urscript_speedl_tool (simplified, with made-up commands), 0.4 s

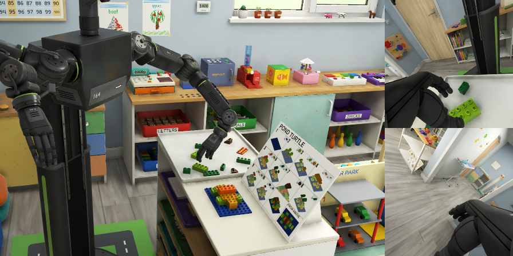R -339 488 924, -1 100 0, 63 1 -78, 81, tips 13 -10 103, 18 89 104, 3 90 105, -11 90 102, -24 88 86. L 88 835 1615, -23 96 15, 56 0 83, 46, tips 13 -10 105, 19 -68 105, 6 -69 105, -8 -34 55, -18 -33 50. Base. Camera 910, 2 40 92, 100 -5 0

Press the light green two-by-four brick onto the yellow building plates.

right: speedl(in_tool([0.000, 0.000, 0.000, 0.00, 0.00, 0.00]), a=5)
right: rq_move(0)
right: set_thumb([0.000, 0.000, 0.000])
right: set_index([0.000, 0.000, 0.000])
right: set_middle([0.000, 0.000, 0.000])
right: set_ring([0.000, 0.000, 0.000])
right: set_little([0.000, 0.000, 0.000])
left: speedl(in_tool([0.004, -0.002, 0.067, 0.00, 0.00, 0.00]), a=5)
left: rq_move(109)
left: set_thumb([0.000, 0.000, 0.000])
left: set_index([0.000, 0.000, 0.000])
left: set_middle([0.000, 0.000, 0.000])
left: set_ring([0.000, 0.000, 0.000])
left: set_little([0.000, 0.000, 0.000])
set_base([0.000, 0.000, 0.000])
